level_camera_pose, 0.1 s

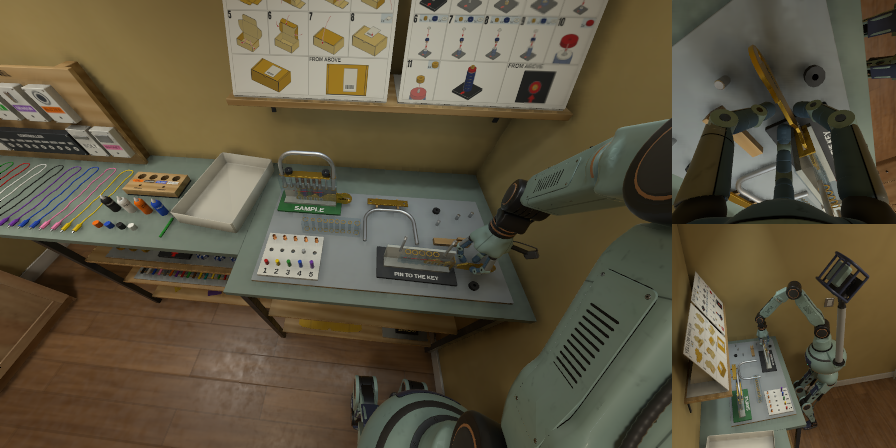R 402 599 310, -3 100 -6, -89 -5 -46, 24, tips 0 -20 146, 18 10 147, -17 10 146. Base. Camera 665, 0 80 60, 100 0 0
R600650328497600494411495454024t500500500i500500500m500500500 B500500500

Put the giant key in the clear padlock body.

R601650328497600494411495454024
